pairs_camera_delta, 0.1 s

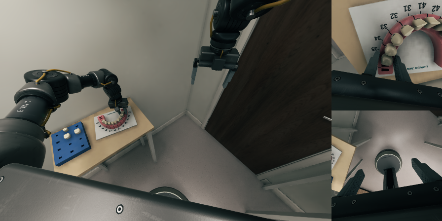R 166 -109 451, 0 64 77, 98 14 -11, 110. L -302 14 823, 0 63 77, -100 5 -4, 33. Base. Camera 700, 0 -64 -77

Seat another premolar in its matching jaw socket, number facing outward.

R: position x=+0 y=+0 z=+0 | L: position x=-1 y=-12 z=-14 rotation rx=+0.1 ry=+0.0 rz=+0.0 | base forward=+0 left=+0 turn_left=+0.0
